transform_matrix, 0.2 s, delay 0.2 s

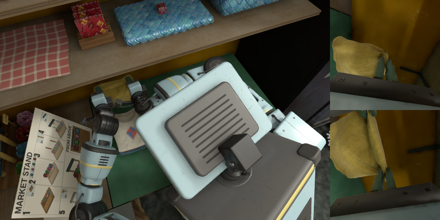R 668 -48 285, 93 -30 -20, 19 -7 98, 8. L 720 75 283, 90 -38 -21, 19 -9 98, 7. Base. Camera 127 216 980, 40 -33 -86, -70 -72 -4
right matrix: 0.309 0.187 0.933 0.668 0.951 -0.074 -0.300 -0.048 0.013 0.980 -0.200 0.285; gripper: 0.008
left matrix: 0.395 0.194 0.898 0.720 0.919 -0.088 -0.385 0.075 0.004 0.977 -0.213 0.283; gripper: 0.007
base: 0.000 0.000 0.000

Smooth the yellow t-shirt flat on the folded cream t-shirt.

right matrix: 0.309 0.185 0.933 0.668 0.951 -0.073 -0.300 -0.048 0.013 0.980 -0.198 0.283; gripper: 0.006
left matrix: 0.394 0.193 0.898 0.720 0.919 -0.087 -0.385 0.076 0.004 0.977 -0.212 0.280
